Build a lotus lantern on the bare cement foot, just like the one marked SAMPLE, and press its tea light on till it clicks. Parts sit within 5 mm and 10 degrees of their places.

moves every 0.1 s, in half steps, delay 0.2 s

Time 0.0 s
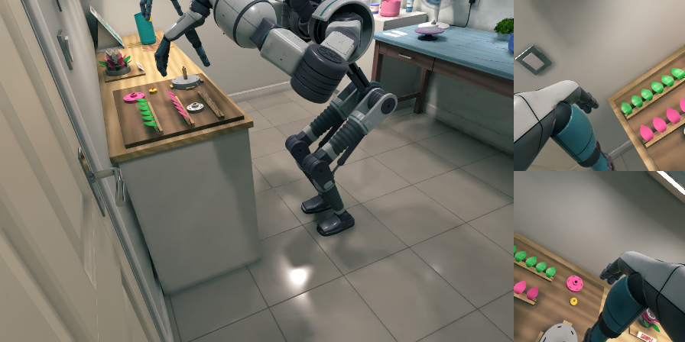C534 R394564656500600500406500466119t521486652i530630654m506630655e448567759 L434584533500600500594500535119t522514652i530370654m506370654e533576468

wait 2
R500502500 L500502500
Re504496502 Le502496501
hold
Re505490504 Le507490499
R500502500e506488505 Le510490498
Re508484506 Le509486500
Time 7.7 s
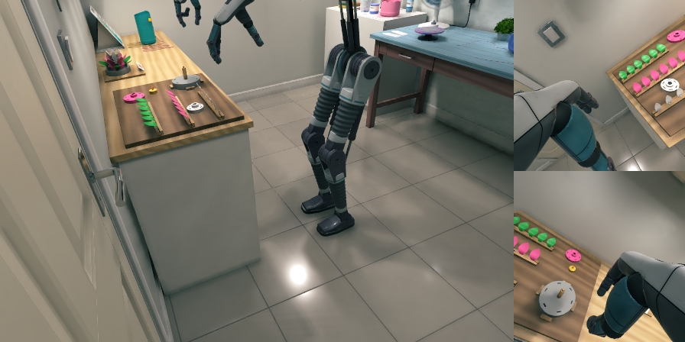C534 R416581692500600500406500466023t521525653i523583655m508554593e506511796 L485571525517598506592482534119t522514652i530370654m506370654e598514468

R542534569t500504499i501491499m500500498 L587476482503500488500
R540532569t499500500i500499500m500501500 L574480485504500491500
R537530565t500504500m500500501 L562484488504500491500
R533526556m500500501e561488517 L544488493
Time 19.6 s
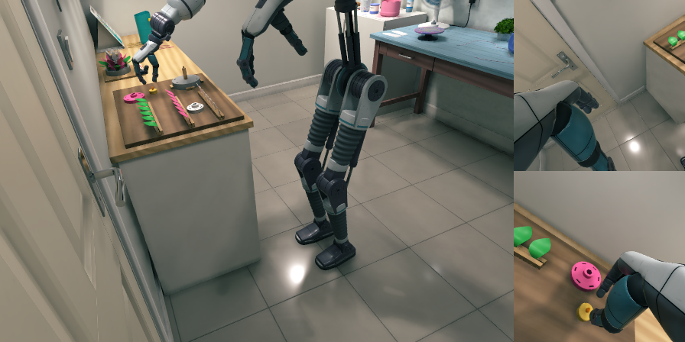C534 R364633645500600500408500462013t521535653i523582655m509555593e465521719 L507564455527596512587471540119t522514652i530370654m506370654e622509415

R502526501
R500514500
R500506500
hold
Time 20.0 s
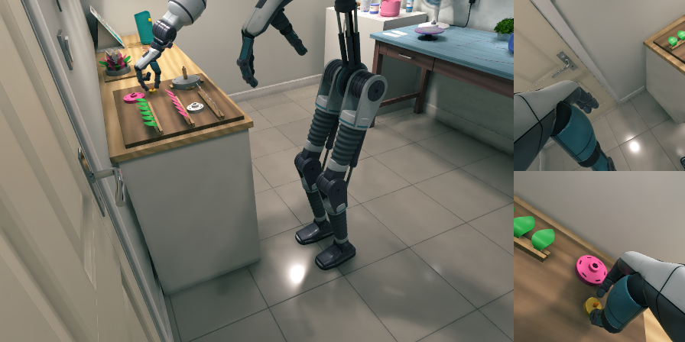C534 R365639645500600499408500462013t521535653i523582655m509555593e464523717 L507564456527596512587471540119t522514652i530370654m506370654e622509415

hold
Rt500502501i500497500
Rt500505500i500494500
Rt500505500
Rt501506500i501494500
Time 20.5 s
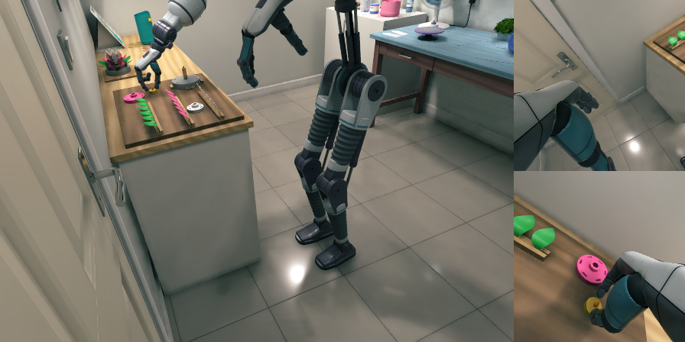C534 R365639645500600499408500462011t521536653i523580655m509555593e464523717 L507564455527596512587471540119t522514652i530370654m506370654e622509415

Ri500499500
Rt500506499i500500499
Rt500507499
hold
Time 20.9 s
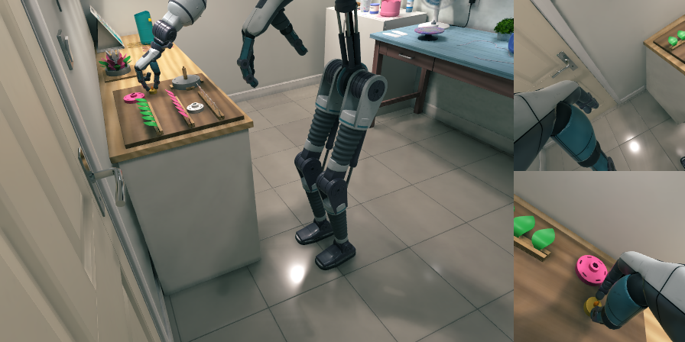C534 R365638645500600499408500462005t521540654i523576656m509555593e464523717 L507564455527596512587471540119t522514652i530370654m506370654e622509415

hold
Rt501501499i501497499m500500499
Rm500500497
Rm500499496
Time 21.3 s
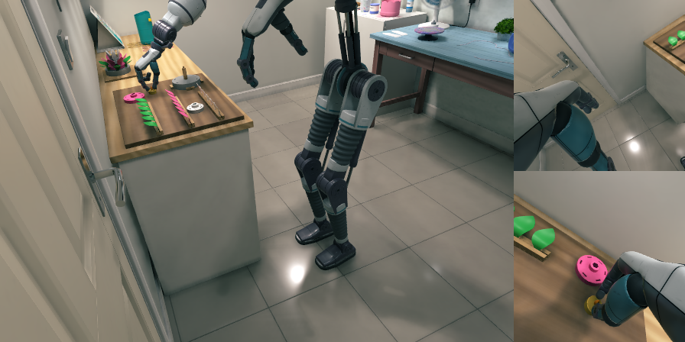C534 R365639645500600499408500462001t521545653i523577655m509555593e464523717 L507564455527596512587471540119t522514652i530370654m506370654e622509415

Rm500500496
Ri500499500m500500497
hold
R500502500
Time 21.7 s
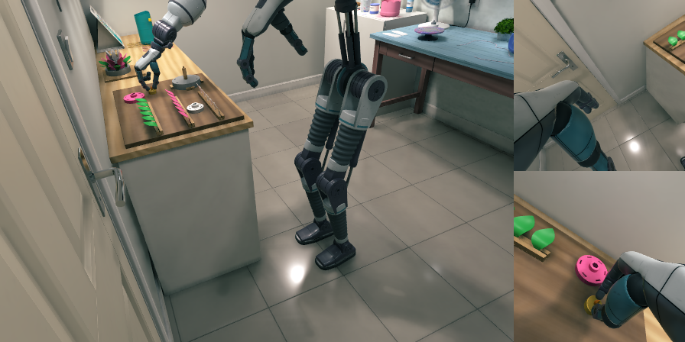C534 R365639645500600499408500462001t521544653i524576654m509555588e464523717 L507564455527596512587471540119t522514652i530370654m506370654e622509415

R500498500m500500499
R497492501
R496472500
R494450504
R486434515
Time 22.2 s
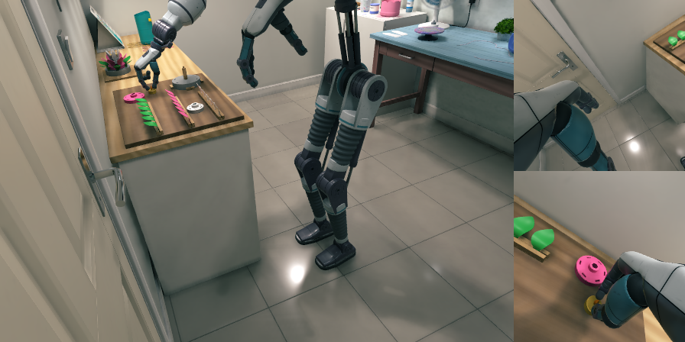C534 R364636645500600499408500462001t521544652i524576654m509555587e464522718 L506564456527596512587471540119t522514652i530370654m506370654e622509415

R475434532
R461464548
R455502556
R463544544e479510483
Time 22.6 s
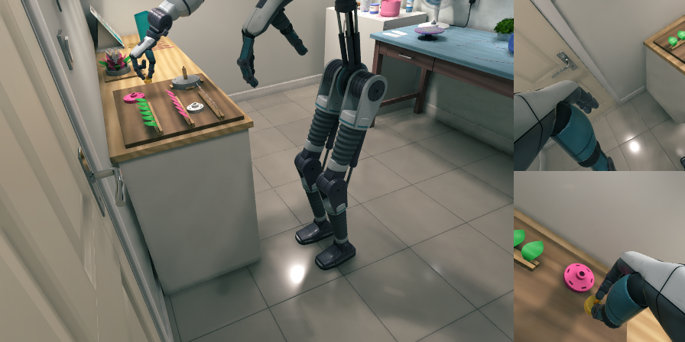C534 R359624651500600499408500462001t521544652i524576654m509555587e467519721 L507564455527596512587471540119t522514652i530370654m506370654e622509415

R475566528e474514476
R490562511502500501500
R498544504
R502528501
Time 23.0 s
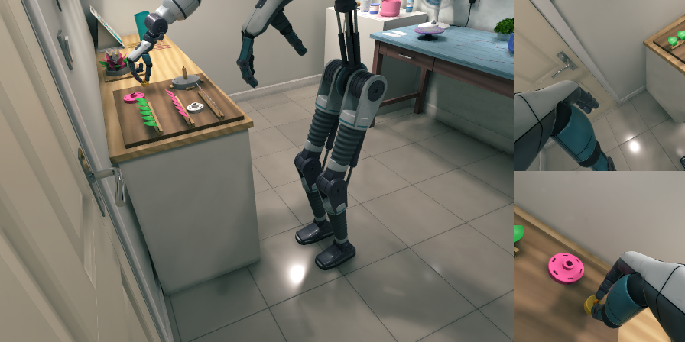C534 R354635658501600499408500462001t521544652i524576654m509555587e463521717 L506564456527596512587471540119t522514652i530370654m506370654e622509416

R499514502
R500504500
hold
hold
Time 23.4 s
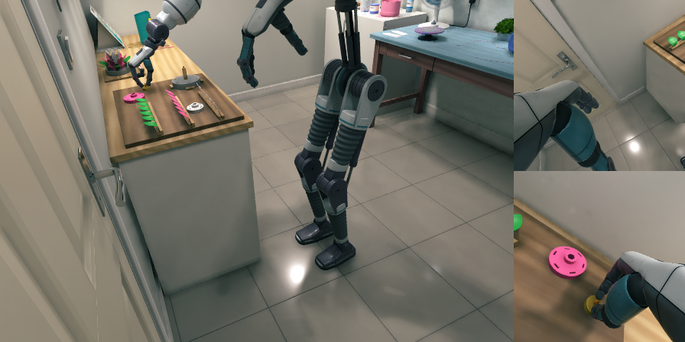C534 R354639658500600500408500462001t521544652i524575654m509555587e462523715 L507564455527596512587471540119t522514652i530370654m506370654e622509416

hold
Rt500499500i499500500m500500501
Rt500496501i499502501m500499504
Rt500493501i499504501m500499505
Rt500493501
Rt500494500i499505500m500501503
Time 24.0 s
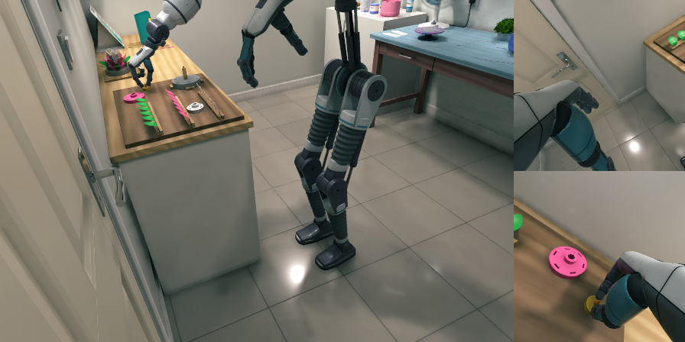C534 R354638658500600500408500462003t521541653i524575654m509554590e462523715 L507564455527596512587471540119t522514652i530370654m506370654e622509416

Rt500496500i499505501
Ri499505501
Ri499505501
Rt500501500
